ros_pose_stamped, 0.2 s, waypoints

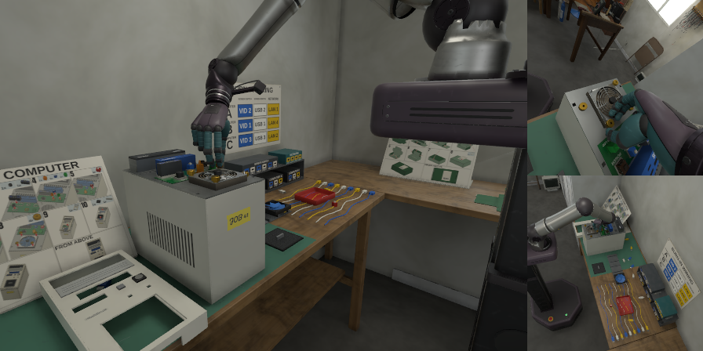R 492 171 278, 1 -1 -100, -51 86 -1, 22, tips 15 29 124, 24 66 125, 6 65 125, -10 41 64, -22 40 57. Base. Camera -26 614 422, 63 -73 -26, -76 -65 0
pose: {position: {x: 0.4925, y: 0.1713, z: 0.2776}, orientation: {x: -0.267, y: 0.964, z: -0.004, w: 0.003}}
gripper: {position: 0.0220}
thumb: {thumb_x: 0.0147, thumb_y: 0.0286, thumb_z: 0.1240}
index: {index_x: 0.0239, index_y: 0.0657, index_z: 0.1250}
middle: {middle_x: 0.0061, middle_y: 0.0655, middle_z: 0.1251}
ring: {ring_x: -0.0104, ring_y: 0.0411, ring_z: 0.0637}
little: {little_x: -0.0221, little_y: 0.0399, little_z: 0.0574}
base: {forward: 0.0000, left: 0.0000, turn_left: 0.000}

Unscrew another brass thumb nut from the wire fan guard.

pose: {position: {x: 0.4922, y: 0.1691, z: 0.2790}, orientation: {x: 0.074, y: 0.997, z: 0.001, w: 0.002}}
gripper: {position: 0.0222}
thumb: {thumb_x: 0.0149, thumb_y: 0.0285, thumb_z: 0.1240}
index: {index_x: 0.0239, index_y: 0.0655, index_z: 0.1249}
middle: {middle_x: 0.0061, middle_y: 0.0653, middle_z: 0.1251}
ring: {ring_x: -0.0104, ring_y: 0.0409, ring_z: 0.0651}
little: {little_x: -0.0221, little_y: 0.0401, little_z: 0.0575}
base: {forward: -0.0001, left: -0.0002, turn_left: 0.000}
